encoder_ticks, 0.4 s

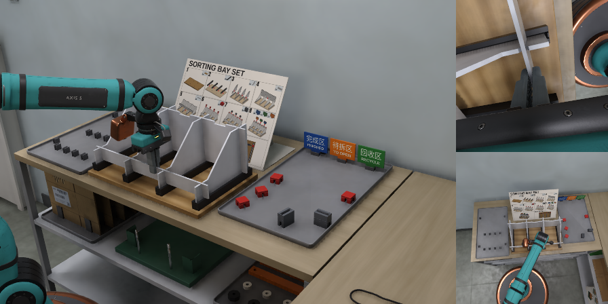R joints 42 -15 117 0 78 -121, 384 -294 80, 0 0 -100, -98 20 0, 4. Base. Camera -789 -1164 827, 79 42 -44, 45 -89 -5
2529,1877,3382,2049,2932,675,4,0,0,2048

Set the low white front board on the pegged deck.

2529,1877,3384,2048,2930,675,20,0,0,2048
